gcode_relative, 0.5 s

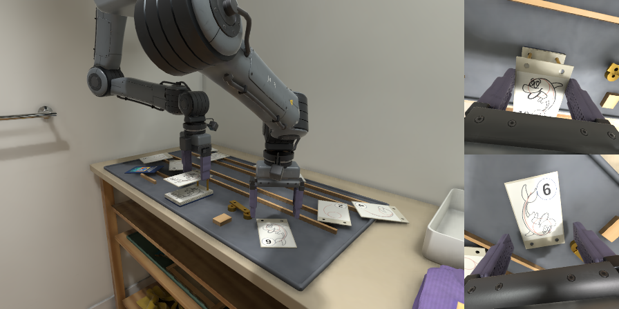R 128 -280 52, 0 0 -100, -70 71 1, 94. L 115 10 80, 0 -1 -100, -1 -100 1, 79. Base. Camera -378 -634 372, 68 68 -28, 71 -71 1

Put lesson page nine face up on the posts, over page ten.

T1 G91 G1 X7.7 Y6.5 Z-33.0
T2 G91 G1 X1.4 Y-0.4 Z-15.1 A0.0 B0.0 C0.0 S71.0
